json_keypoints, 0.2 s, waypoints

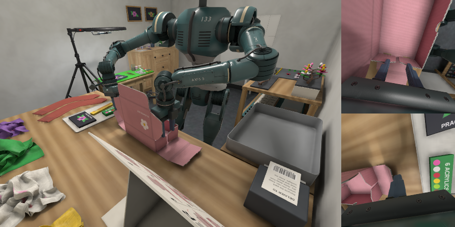R 453 -251 68, 13 23 -96, -16 -96 -25, 0. L 474 77 72, -3 0 -100, -98 18 3, 44. Base. Camera 886 371 450, -72 -48 -51, -55 84 -2
{"right": {"points": [437.7, -279.1, 183.5, 454.3, -241.7, 70.2, 451.2, -260.8, 65.3]}, "left": {"points": [477.4, 77.3, 192.0, 442.1, 83.2, 73.1, 505.0, 71.5, 71.0]}, "base": [0.0, 0.0, 0.000]}

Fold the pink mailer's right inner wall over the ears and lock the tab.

{"right": {"points": [429.8, -253.9, 201.2, 460.1, -218.6, 90.2, 457.0, -238.2, 84.9]}, "left": {"points": [479.9, 77.8, 182.3, 443.0, 84.3, 63.8, 506.9, 72.4, 61.1]}}
